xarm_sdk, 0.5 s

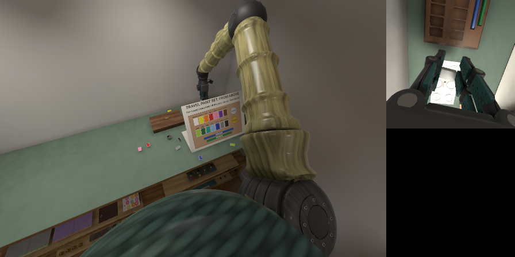R 813 -610 101, -4 -9 -100, -95 32 1, 29. Base. Head -33 48. Camera 116 -45 726, 56 -37 -74, -55 -83 0
arm.set_servo_cartesian([812.8, -610.2, 101.3, 179.3, -5.6, -108.4])
arm.set_gripper_position(222)
base.move(0.0, 0.0, 0.0)
head.move(-33.5, 47.6)

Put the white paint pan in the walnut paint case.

arm.set_servo_cartesian([838.7, -691.8, 62.6, 179.6, -5.7, -100.2])
arm.set_gripper_position(163)
base.move(-0.1, 0.0, 0.0)
